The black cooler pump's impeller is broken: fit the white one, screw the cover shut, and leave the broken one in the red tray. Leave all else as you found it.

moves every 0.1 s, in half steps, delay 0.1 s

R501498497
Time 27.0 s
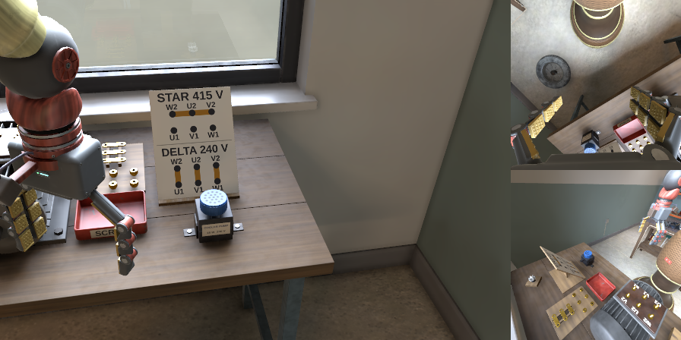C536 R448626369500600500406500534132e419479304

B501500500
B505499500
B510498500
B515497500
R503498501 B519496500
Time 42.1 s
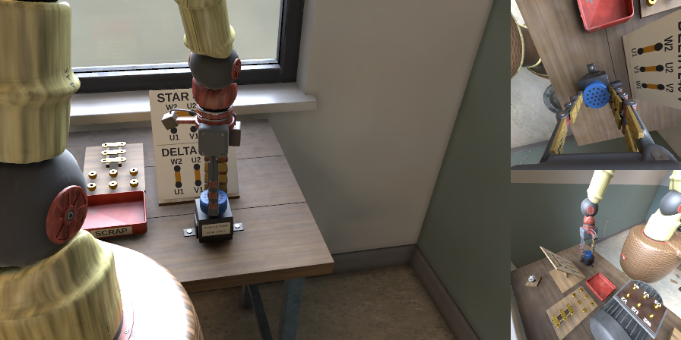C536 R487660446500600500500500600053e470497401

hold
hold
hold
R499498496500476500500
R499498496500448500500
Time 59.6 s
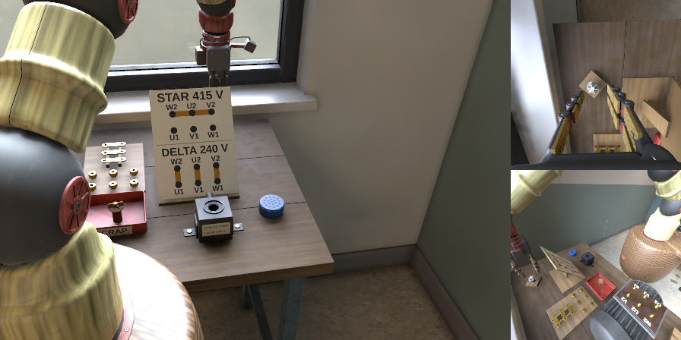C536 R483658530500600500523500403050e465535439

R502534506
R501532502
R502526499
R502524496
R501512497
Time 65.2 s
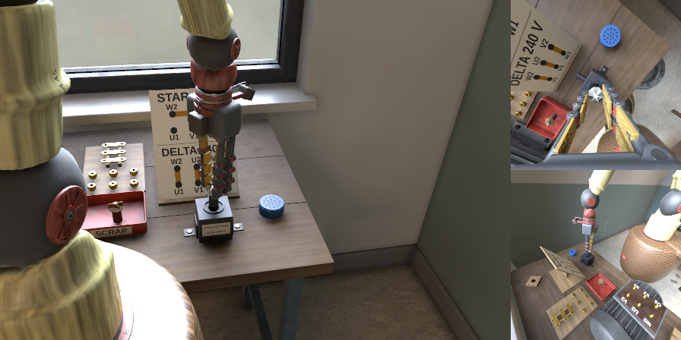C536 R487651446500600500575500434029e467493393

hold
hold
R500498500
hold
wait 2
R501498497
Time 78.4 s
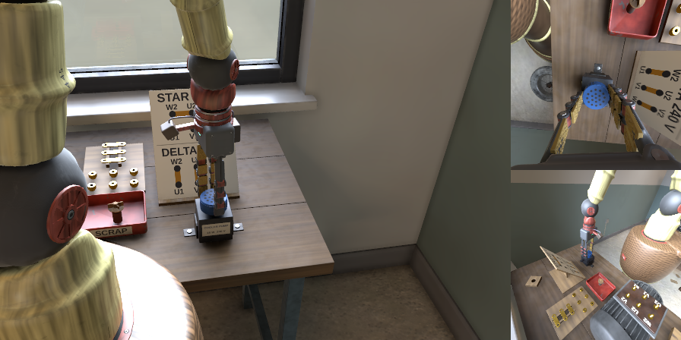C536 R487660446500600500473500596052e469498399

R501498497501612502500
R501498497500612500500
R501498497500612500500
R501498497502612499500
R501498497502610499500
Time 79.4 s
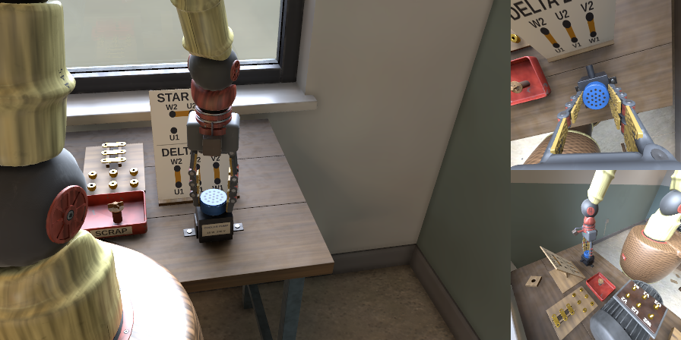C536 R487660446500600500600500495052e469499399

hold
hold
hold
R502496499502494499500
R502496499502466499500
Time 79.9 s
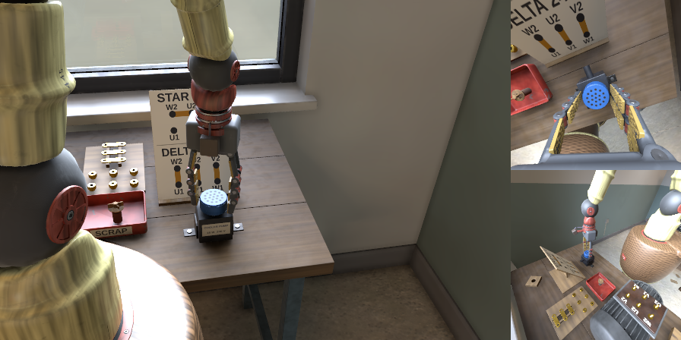C536 R487660446500600500599500489061e469499399

R501498497500432500500
R501498497500408500500
R501498497500396500500
R501496497500390500500
R501496497500390500500
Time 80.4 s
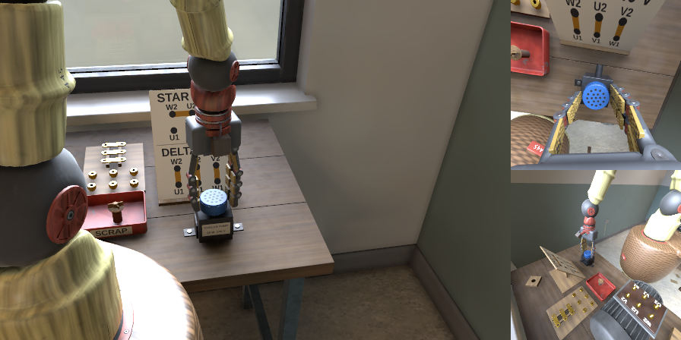C536 R487661446500600500587500549061e469499399

R502496499500390500500
R502498499500390500500
R502498499500390500500
R501496497500390500500
R501496497500390500500
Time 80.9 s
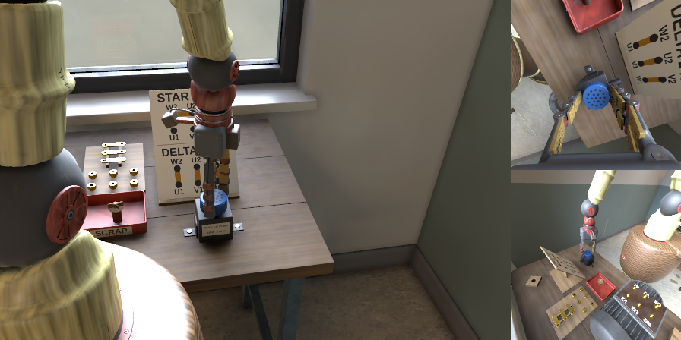C536 R487661446500600500504500600061e469499399

R501496497500390500500
R501498497500390500500
R502498499500390500500
R502498499500390500500
R502496499500390500500
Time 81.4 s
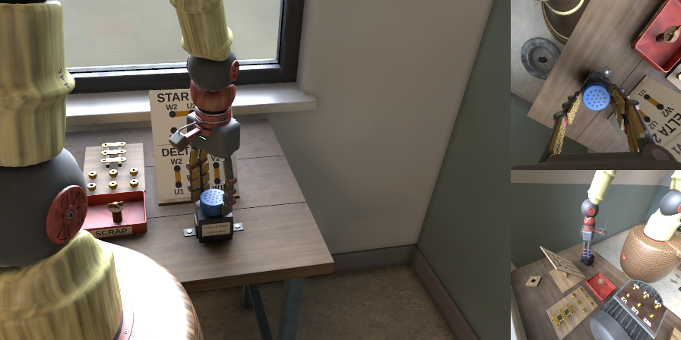C536 R487661446500600500417500556061e469499399

R501496497500390500500
R501496497500392500500
R501498497500400500500
R501498497500414500500
R501498497500448500500
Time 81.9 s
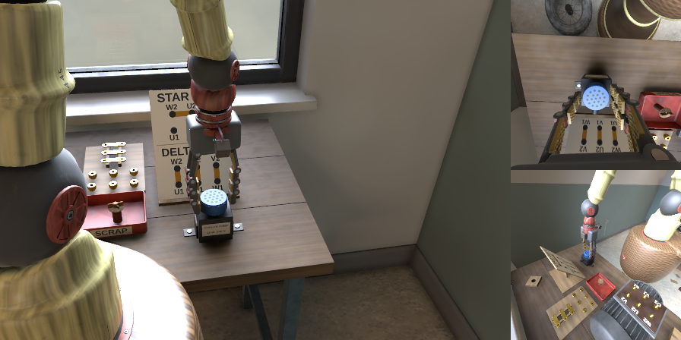C536 R487660446500600500405500470061e469499399

hold
hold
R502496499500500500479
hold
hold
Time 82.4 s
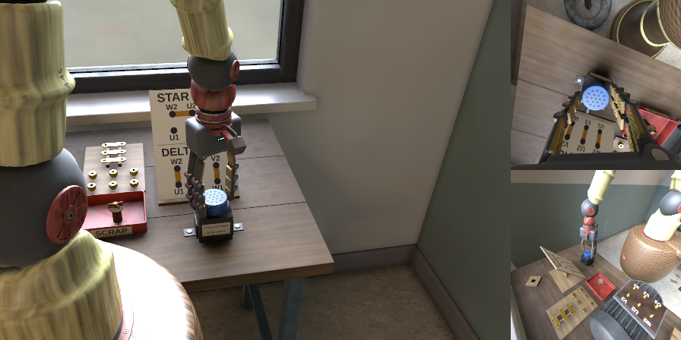C536 R487660446500600500419500442061e469499399

hold
hold
hold
hold
hold
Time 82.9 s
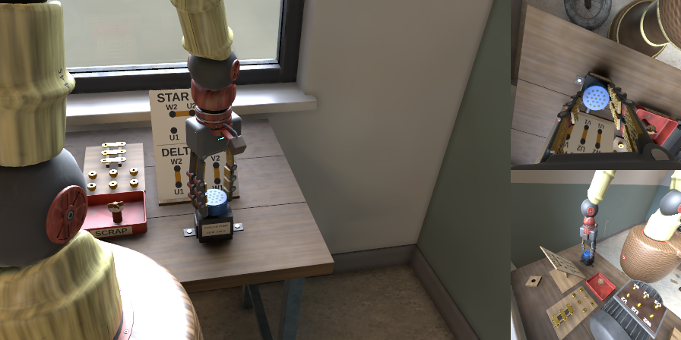C536 R487660446500600500419500442052e469499399

R501498497503526501500
R501498497503554501500
R501498497500580500500
R501498497500596500500
R501498497500602500500
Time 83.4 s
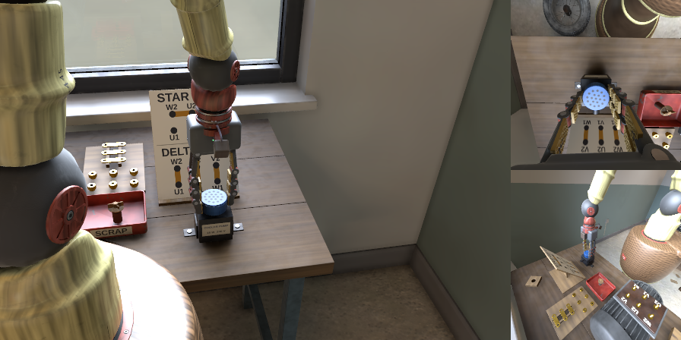C536 R487660446500600500402500482052e469499399

R502498499500604500500
R502498499500604500500
R502498499500606500500
R502498499500606500500
R503498498500604500500
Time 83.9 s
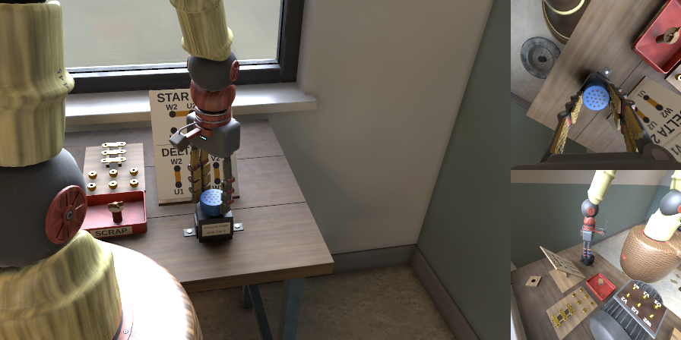C536 R487660446500600500429500571052e469499399

R503498498500604500500
R503498498500606500500
R503498498500606500500
R502498496500604500500
R502498496500604500500
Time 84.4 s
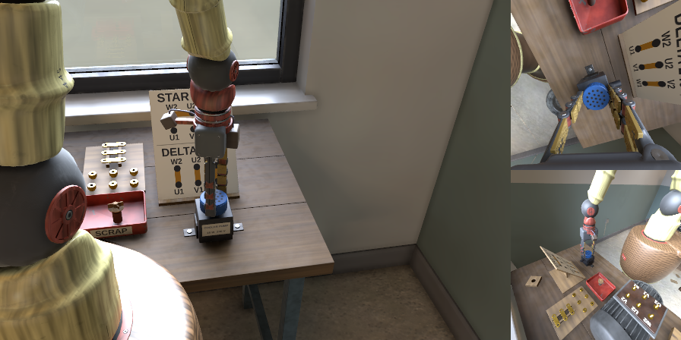C536 R487661446500600500518500598052e469499399

R502498496500604500500
R502498496500602500500
R504498495500596500500
R504498495500588500500
R501498494500578500500
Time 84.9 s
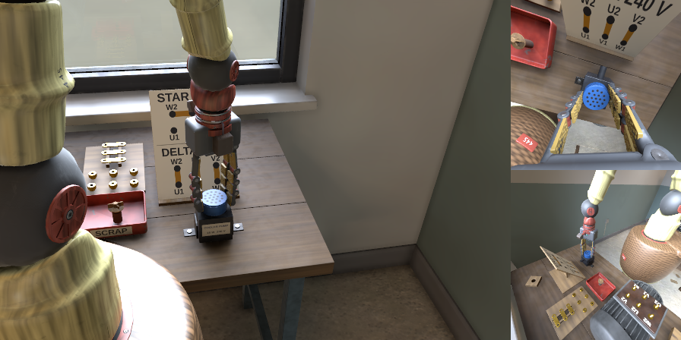C536 R487661446500600500589500546052e469499399

R501498494500564500500
R501498494500552500500
R501498494500540500500
R501498494500530500500
R501498494500524500500
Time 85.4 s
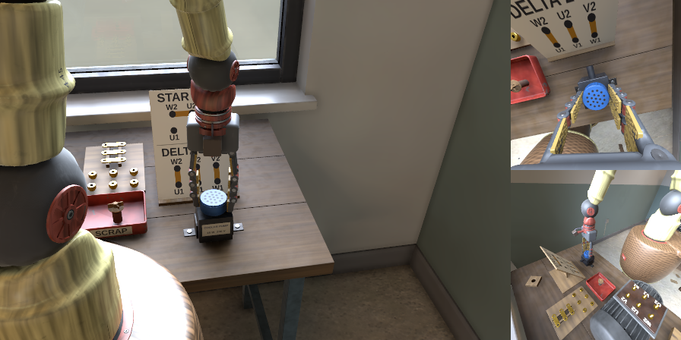C536 R487661446500600500600500500053e469499399

R502498496500520500500
R502498499500512500500
hold
hold
R503498498500504500512
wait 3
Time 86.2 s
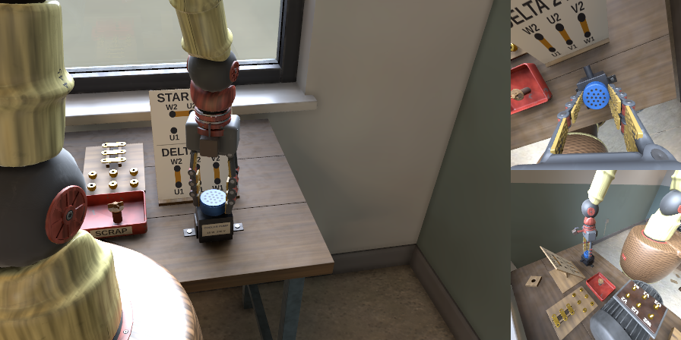C536 R487661446500600500599500490052e469499399

hold
R502498499500502500500
hold
hold
R501492497500500500531
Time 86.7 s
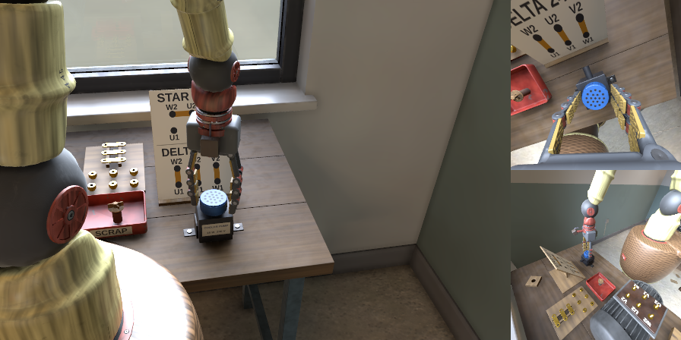C536 R487661446500600500599500489064e469499399

R501476497
R501456497
R501432497
R499416496
R501410497
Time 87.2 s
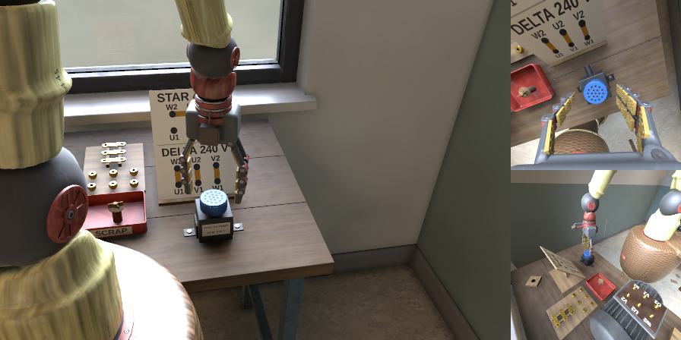C536 R487653446500600500599500489091e467494394

R502416499
R502434499
R500456500
R500478500
R501490497
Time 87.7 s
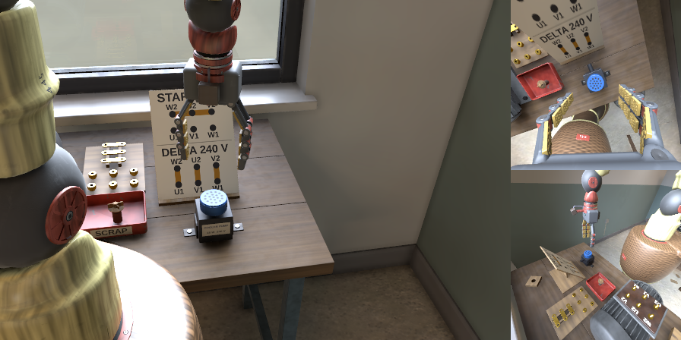C536 R487635446501600500599500489095e462485382

hold
hold
hold
hold
hold
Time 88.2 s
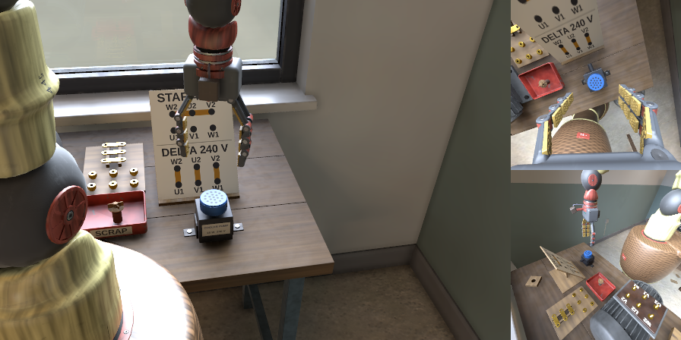C536 R487633446500600500599500489095e462484381

hold
hold
hold
hold
hold
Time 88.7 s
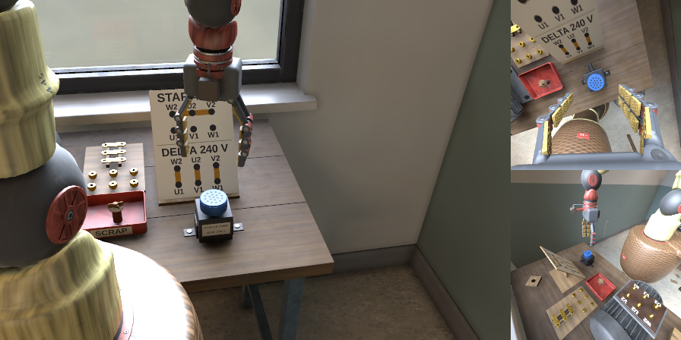C536 R487633446500600500599500489095e462484381

done
